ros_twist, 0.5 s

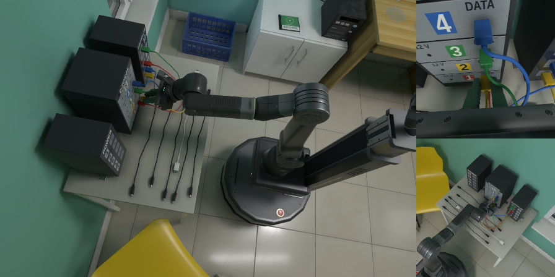R 703 -31 883, 78 2 -62, 3 -100 0, 17. Base. Camera 486 435 1754, -4 -37 -93, -98 -17 11

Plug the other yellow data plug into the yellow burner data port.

twist: {linear: {x: 0.009, y: -0.005, z: 0.000}, angular: {x: 0.00, y: 0.00, z: 0.00}}
gripper: {position: 0.000}
cmd_vel: {linear: {x: 0.000, y: 0.000}, angular: {z: 0.000}}
